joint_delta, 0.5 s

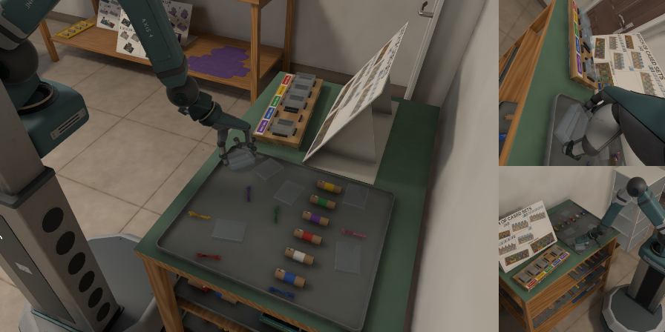R joints 68 37 127 -27 -34, 243 -464 28, -25 -28 -93, 75 -66 0, 42, tips 15 7 124, 15 85 125, 6 43 67. Torso joints 627. Base. Camera -452 -772 694, 68 28 -68, 38 -93 0

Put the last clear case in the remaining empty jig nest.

R514499466576698485t500505500i499496500m500500500 B500500500
